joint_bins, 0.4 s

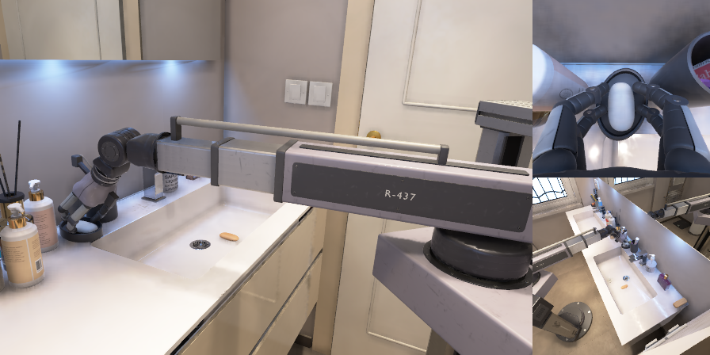R joints 39 106 103 -4 -53 96, 696 -532 862, 44 -42 -80, -69 -73 1, 32, tips 19 -24 146, 18 24 147, -18 30 147, -18 -30 147. Torso joints 728. Camera 578 396 1260, -34 -89 -31, -94 34 5

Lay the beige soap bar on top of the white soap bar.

137 104 104 134 150 117 92 128 122 128 128 133 128 128 131 128 128 125 128 128
